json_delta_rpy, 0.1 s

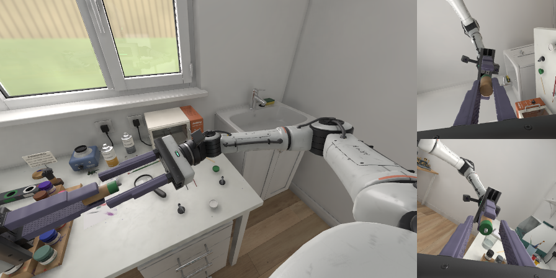R 430 -3 318, -1 100 -1, 94 1 35, 52. L 430 26 317, 1 -100 0, 8 0 -100, 22. Base. Head -35 34. Camera 143 -51 581, 68 -47 -56, -57 -82 0

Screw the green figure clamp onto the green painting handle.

{"right": {"position": {"x": -0.1, "y": -15.8, "z": -0.1}}, "left": {"grip": 0.00}}
